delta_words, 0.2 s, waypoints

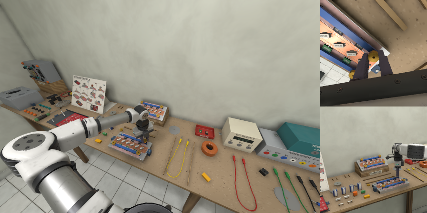R -97 572 422, 1 100 0, 85 0 53, 22. Base. Camera 638, 0 59 81, 100 0 0

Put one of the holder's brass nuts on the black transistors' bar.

R right 1 down 9 tipaway 0 close 22 B500500500
